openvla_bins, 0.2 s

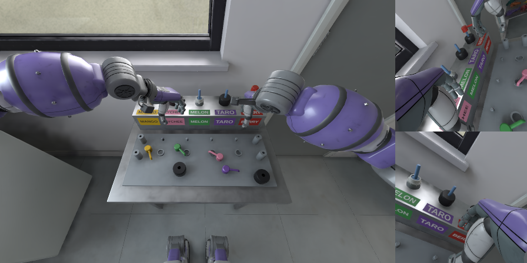R 170 -54 503, 1 57 82, 17 -81 56, 58, tips 15 10 124, 21 83 125, 5 83 125, -13 83 121. L -89 -57 508, -1 58 82, -70 58 -42, 58, tips 15 -10 124, 21 -83 126, 4 -84 125, -13 -84 122. Base. Head 0 55. Camera 546, 0 -57 -82

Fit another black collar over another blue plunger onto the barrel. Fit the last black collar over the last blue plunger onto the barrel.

138 155 123 127 102 91 155 128 128 128 128 128 128 128 128 128 128 128 128 131 150 125 128 101 87 154 128 128 128 128 128 128 128 128 128 128 128 128 128 128 128 128 128
